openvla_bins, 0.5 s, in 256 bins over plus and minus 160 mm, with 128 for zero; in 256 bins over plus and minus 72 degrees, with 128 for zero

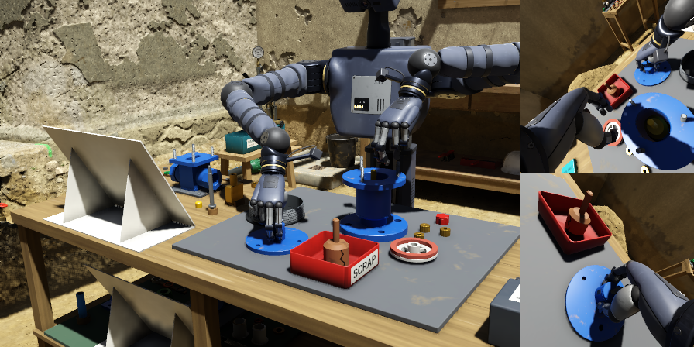R 41 138 1323, 5 96 27, -20 27 -94, 30, tips 14 24 124, 23 69 125, 5 70 125, -10 43 56, -22 42 51. L 293 -39 1262, 4 96 28, 73 -22 64, 36, tips 14 -21 124, 24 -72 125, 6 -72 125, -10 -40 66, -21 -40 59. Camera 536, -5 -96 -27

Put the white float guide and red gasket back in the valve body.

128 128 128 128 128 128 41 128 128 128 128 128 128 128 128 128 128 128 128 128 128 128 153 193 84 130 145 133 95 128 128 128 128 128 128 128 128 128 128 128 128 128 128 128
